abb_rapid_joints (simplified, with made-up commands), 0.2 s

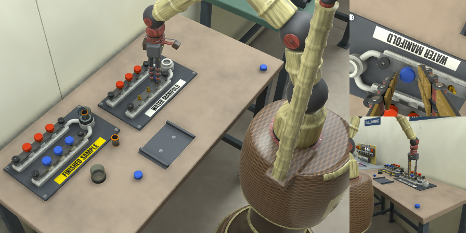R joints -9 18 33 86 0 43 -22, 613 90 988, 0 0 -100, -51 86 0, 40. Torso joints 286. Base. Camera -358 1042 2297, 44 -48 -76, -74 -67 0
MoveAbsJ [-8.6,18.0,32.6,85.9,0.1,43.1,-22.1], v10, fine, tool0;
g_MoveTo 39.9;
Set_torso [285.6];
Set_base [0.0,0.0,0.0];

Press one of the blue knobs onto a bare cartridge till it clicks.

MoveAbsJ [-8.6,18.0,32.4,85.8,0.1,43.4,-22.2], v10, fine, tool0;
Set_base [-0.1,0.0,0.0];
